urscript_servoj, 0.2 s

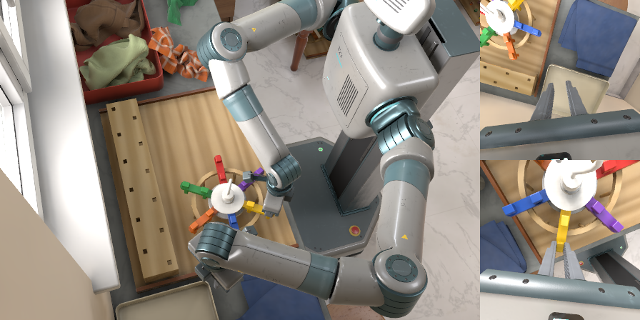R joints 105 -18 -111 99 -79 63 145, 381 219 120, 0 0 -100, -55 -84 0, 17. L joints 123 54 -121 94 108 -85 60, 611 406 289, 0 0 -100, -43 90 0, 28. Torso joints 655. Base. Camera 717 677 1465, -20 -42 -89, -95 29 7
servoj([1.8270, -0.3114, -1.9305, 1.7227, -1.3759, 1.1076, 2.5251]) # right
rq_move(221) # right
servoj([2.1419, 0.9386, -2.1139, 1.6474, 1.8865, -1.4802, 1.0523]) # left
rq_move(200) # left
set_torso([0.655])
set_base([0.000, 0.000, 0.0000])

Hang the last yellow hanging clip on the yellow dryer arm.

servoj([1.8263, -0.3125, -1.9301, 1.7197, -1.3735, 1.1092, 2.5225]) # right
rq_move(200) # right
set_base([0.000, 0.000, -0.0004])
